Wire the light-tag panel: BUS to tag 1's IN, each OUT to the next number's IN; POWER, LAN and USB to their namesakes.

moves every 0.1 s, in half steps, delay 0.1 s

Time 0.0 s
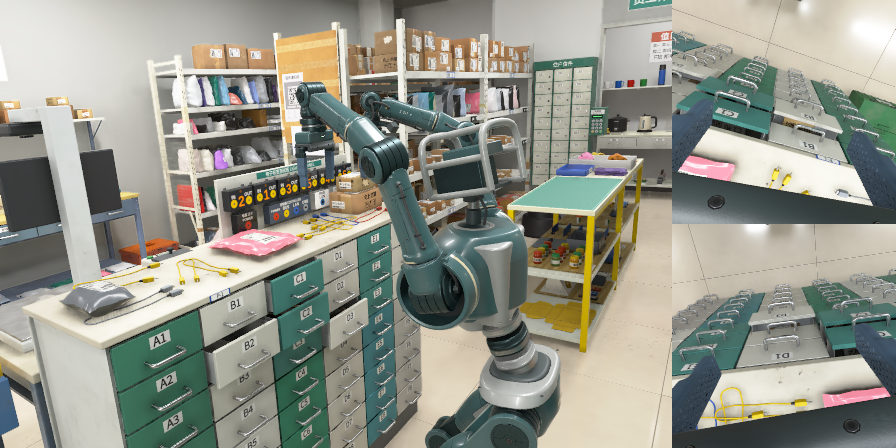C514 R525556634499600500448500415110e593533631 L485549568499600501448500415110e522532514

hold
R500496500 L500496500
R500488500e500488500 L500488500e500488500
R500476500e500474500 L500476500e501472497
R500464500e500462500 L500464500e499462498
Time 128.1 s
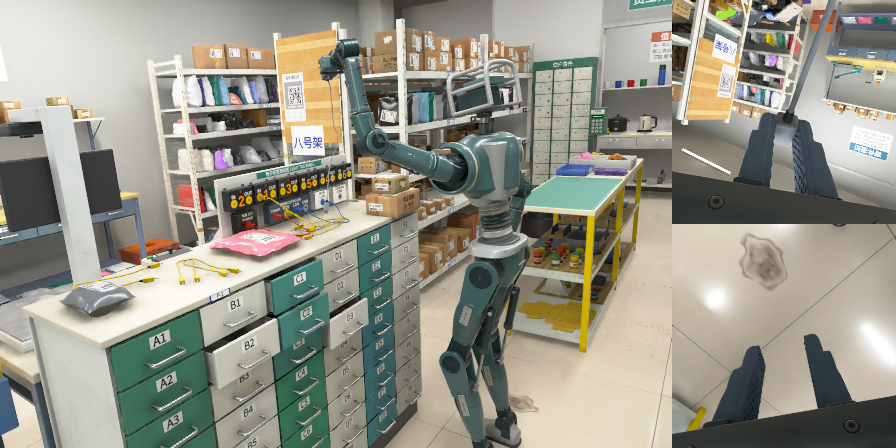C514 R682735801500600500409500459034e705610814 L493478711470532590405500468016e526534653

L533500550502538499500
L526500542502534499500
L522500537500530500500
L521500533501526502500
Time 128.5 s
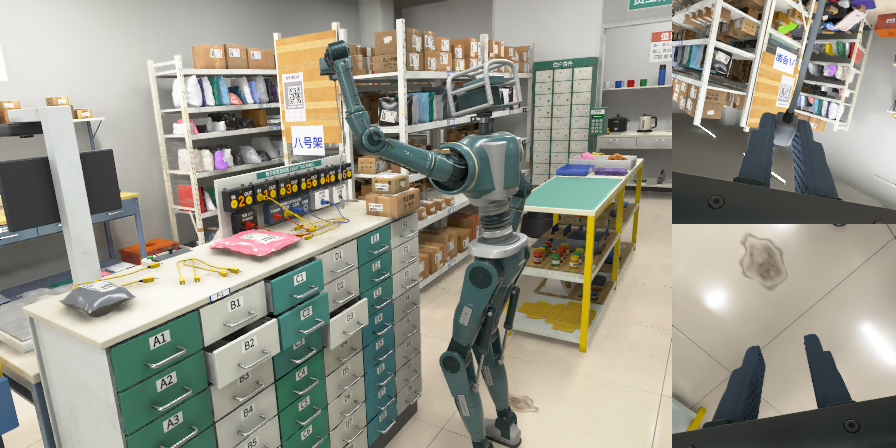C514 R682735801500600500409500459034e705610814 L500478722496531595400500496016e524533660

L517500528503520501500
L513500521502512499500
L509498514499506498500
hold
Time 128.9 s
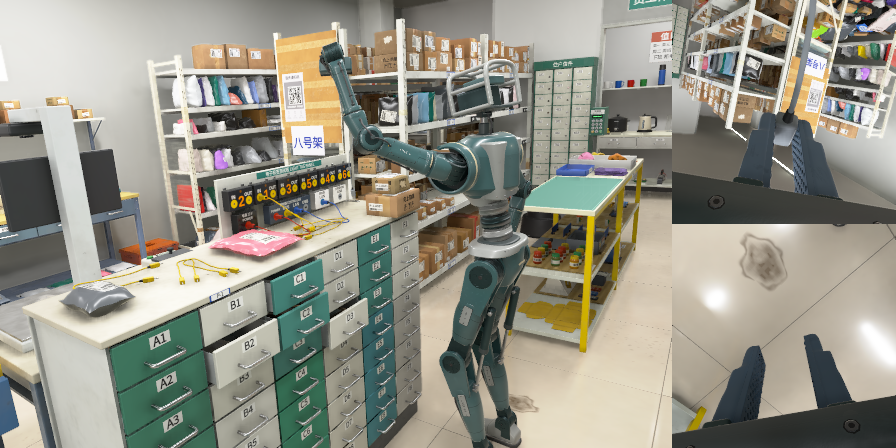C514 R682735801500600500409500459034e705610814 L503478728509530595400500509016e524532665

L501500502
hold
hold
hold
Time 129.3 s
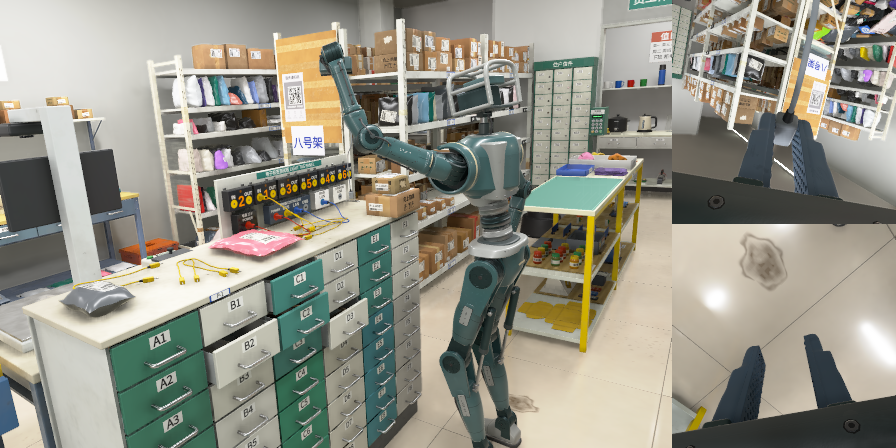C514 R682735801500600500409500459034e705610814 L503478728509530595400500510016e524532666

hold
hold
L500504500
L502518499492500502500
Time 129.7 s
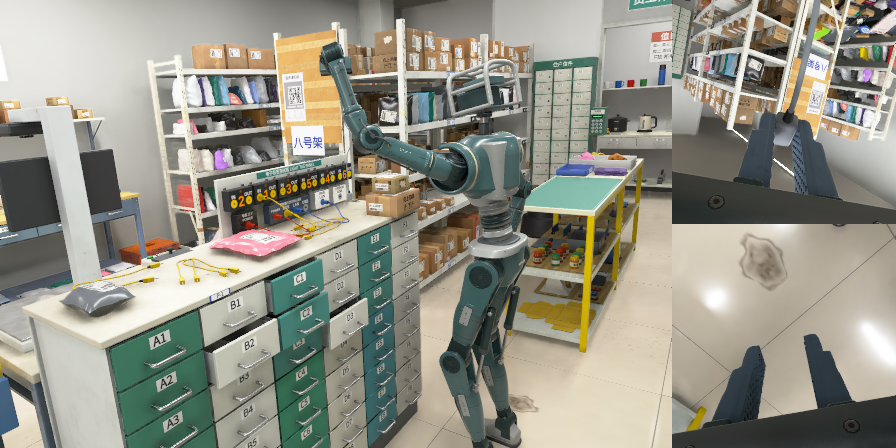C514 R682735801500600500409500459034e705610814 L504478728509530595400500509016e524532666

L501538497484500503500
L499566496475500502500
L499590498469500502500
L501606508470502503500e489542478
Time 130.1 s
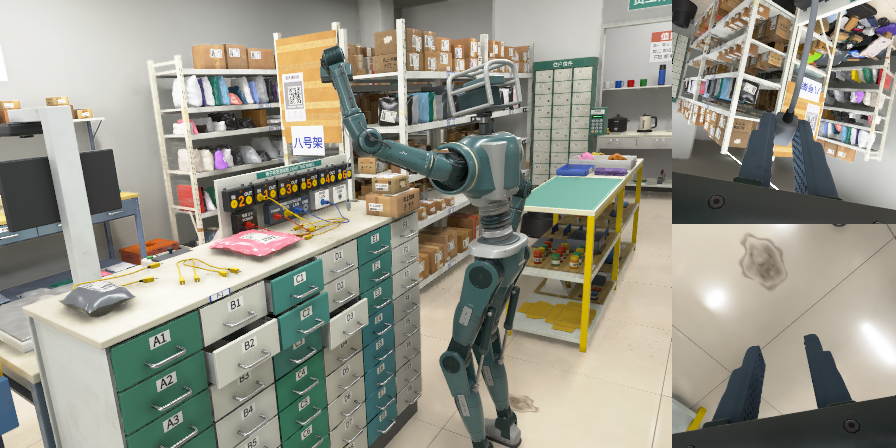C514 R682735801500600500409500459034e705610814 L504489728508543590400500509016e523535665

L502612525472502503500e489548480
L506598553477500501500e489540499
L509580581482500502500
L510570596484500503500
